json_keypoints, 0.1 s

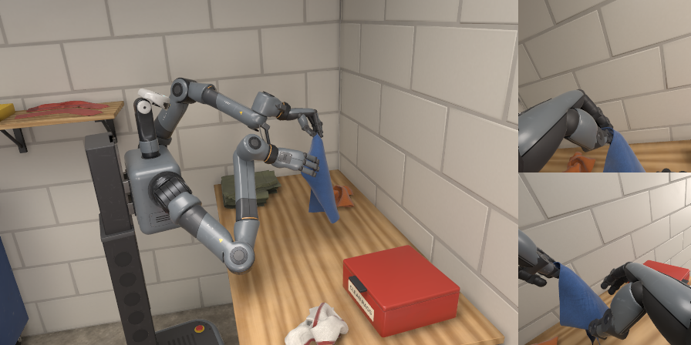R 535 -265 345, 70 43 -57, 53 -85 1, 59, tips 17 9 124, 27 85 125, 6 85 125, -16 85 121. L 608 -224 427, 37 -35 -86, -93 -16 -34, 0, tips 15 -37 124, 24 -51 125, 6 -52 126, -13 -47 121. Base. Camera -80 -1425 844, 33 87 -37, 92 -38 -6
{"right": {"points": [451.1, -316.7, 414.0, 513.4, -231.0, 345.0, 555.7, -298.2, 345.4], "thumb": [17.1, 9.0, 123.7], "index": [27.0, 84.7, 124.6], "middle": [5.6, 85.1, 124.9], "ring": [-16.0, 84.7, 120.7]}, "left": {"points": [563.0, -181.7, 530.3, 598.5, -225.8, 424.0, 617.1, -222.6, 430.8], "thumb": [15.4, -36.8, 124.0], "index": [23.8, -50.5, 125.0], "middle": [5.6, -52.1, 125.9], "ring": [-12.6, -47.4, 121.3]}, "base": [0.0, 0.0, 0.000]}

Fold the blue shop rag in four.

{"right": {"points": [463.5, -307.8, 404.8, 525.5, -221.8, 335.8, 568.1, -289.2, 336.2], "thumb": [17.1, 8.7, 123.6], "index": [26.6, 85.0, 124.6], "middle": [5.6, 85.3, 124.9], "ring": [-15.5, 84.9, 120.8]}, "left": {"points": [563.5, -181.6, 530.0, 599.0, -225.7, 423.7, 617.5, -222.5, 430.5], "thumb": [22.9, -79.2, 100.5], "index": [21.8, -24.8, 112.0], "middle": [5.6, -37.2, 117.6], "ring": [-13.1, -48.1, 121.1]}}
